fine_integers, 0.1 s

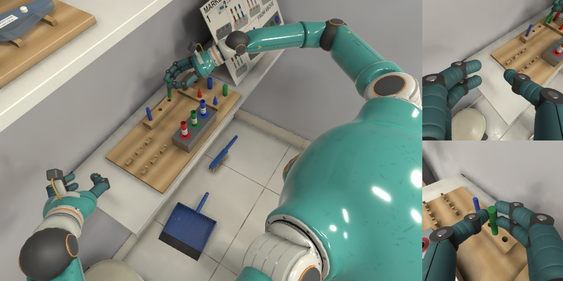R 631 -12 140, 46 79 -40, 87 -50 1, 7, tips 0 -13 146, 12 11 147, -12 12 147. L 475 372 223, 70 -43 -57, -54 -84 -2, 29, tips 0 24 145, 12 -23 146, -12 -22 146. Base. Camera 64 391 790, 40 -41 -82, -73 -69 -2
63124,-1200,13984,-19432,-11390,-12836,653,0,-1253,14551,1151,1066,14665,-1151,1152,14655,47451,37175,22282,24795,-7364,13002,2879,0,2356,14534,1152,-2256,14647,-1151,-2212,14623,0,0,0

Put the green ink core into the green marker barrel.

58903,-117,16372,-19468,-11404,-12747,0,0,-685,14325,1152,589,14466,-1152,827,14525,47435,37178,22250,24801,-7362,12995,2903,0,2352,14540,1151,-2337,14643,-1151,-2222,14617,0,-1,0
